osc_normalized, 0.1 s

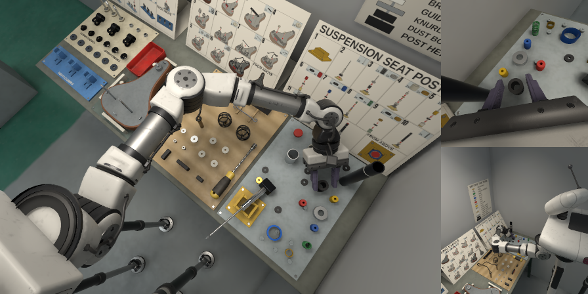R 658 -358 50, -50 -50 -71, -71 71 -1, 46. Base. Camera 423 -232 790, 19 26 -95, 60 -80 -9

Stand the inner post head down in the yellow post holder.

[0.003, 0.005, -0.037, 0.000, 0.000, 0.000, 0.16, 0.000, 0.000, 0.000]
